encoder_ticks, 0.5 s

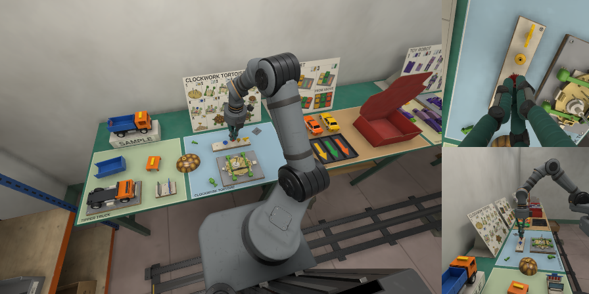R joints 50 -62 39 100 -12 47 -153, 541 -39 73, 0 0 -100, -47 -88 0, 7. Torso joints 746. Base. Head -13 54. Camera 12 152 769, 56 -14 -81, -23 -97 0
2617,1343,2496,3188,1912,2582,311,7,746,0,0,2048,1895,2668

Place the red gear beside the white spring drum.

2700,1203,2268,3371,1895,2639,352,0,744,0,0,2048,1895,2668
